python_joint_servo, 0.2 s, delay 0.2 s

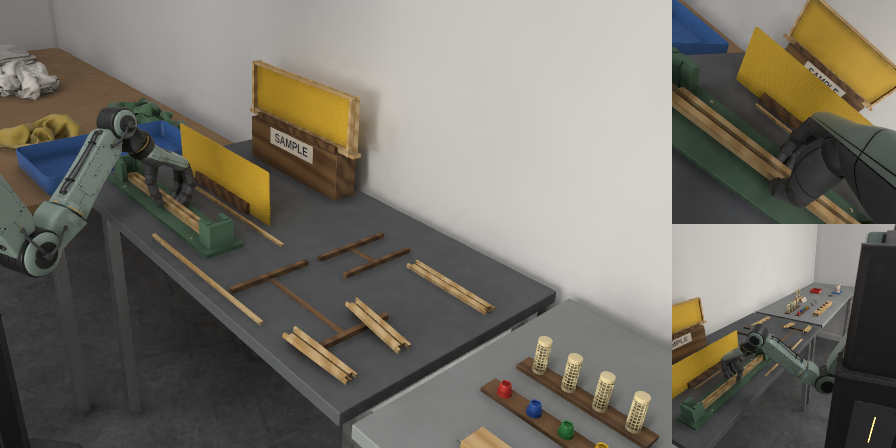R joints -102 18 112 -12 -95 16, -17 564 36, 0 1 -100, 15 99 1, 25, tips 20 32 149, 28 76 151, 6 76 150, -16 75 146. Torso joints 592. Base. Camera 1278 -399 779, -55 70 -46, 77 63 4
arm.servo_j([-1.786, 0.318, 1.960, -0.217, -1.653, 0.275])
arm.gripper.move(0.025)
arm.move_thumb(0.020, 0.032, 0.149)
arm.move_index(0.028, 0.076, 0.151)
arm.move_middle(0.006, 0.076, 0.150)
arm.move_ring(-0.016, 0.075, 0.146)
torso.move(0.592)
base.move(0.000, 0.000, 0.000)

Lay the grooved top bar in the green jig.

arm.servo_j([-1.786, 0.355, 1.990, -0.219, -1.718, 0.261])
arm.gripper.move(0.041)
arm.move_thumb(0.019, 0.025, 0.149)
arm.move_index(0.028, 0.087, 0.150)
arm.move_middle(0.006, 0.086, 0.150)
arm.move_ring(-0.016, 0.086, 0.146)
